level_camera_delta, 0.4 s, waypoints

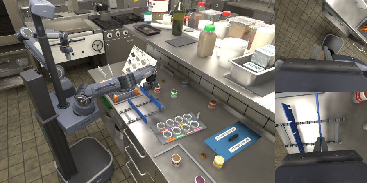R 94 885 1171, 0 100 0, 87 0 50, 3. L -634 758 1557, 0 100 0, 88 0 -47, 18. Base. Camera 1009, 0 59 81, 100 0 0

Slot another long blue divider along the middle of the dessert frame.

R395490594500500500497 L500500500 B500500500
